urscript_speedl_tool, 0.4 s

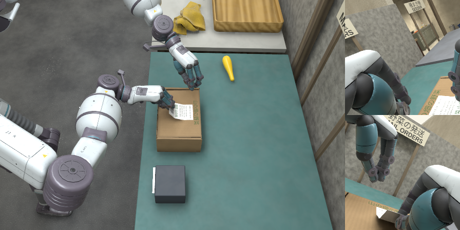R -10 1029 784, 61 79 1, 77 -60 -22, 0, tips 22 52 153, 25 69 154, 9 55 81. L 79 985 857, 27 88 -40, -62 47 62, 0, tips 21 -49 153, 30 -64 154, 6 -63 154. Base. Camera 1168, 0 81 58, 100 0 0

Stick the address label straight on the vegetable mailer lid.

speedl(in_tool([-0.002, -0.007, 0.008, 0.20, -0.05, 0.00]), a=5) # right
rq_move(255) # right
set_thumb([0.000, 0.000, 0.000]) # right
set_index([0.000, 0.000, 0.000]) # right
set_middle([0.000, 0.000, 0.000]) # right
speedl(in_tool([0.000, 0.000, 0.000, 0.00, 0.00, 0.00]), a=5) # left
rq_move(255) # left
set_thumb([0.000, 0.000, 0.000]) # left
set_index([0.000, 0.000, 0.000]) # left
set_middle([0.000, 0.000, 0.000]) # left
set_base([0.000, 0.000, 0.000])
